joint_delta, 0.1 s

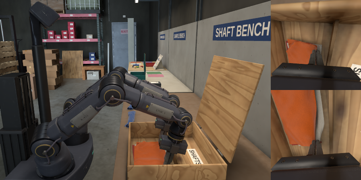R joints -12 54 -7 64 -12 80 -77, 550 -149 844, -26 0 -97, 97 0 -26, 2. L joints -29 62 -30 60 10 81 100, 548 66 844, -26 0 -97, 97 1 -26, 2. Torso joints 436. Base. Camera 429 -975 1374, -1 97 -23, 100 1 -1

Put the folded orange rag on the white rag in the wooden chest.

R500500500500500501500514 L500500500500500501500511 B500500500
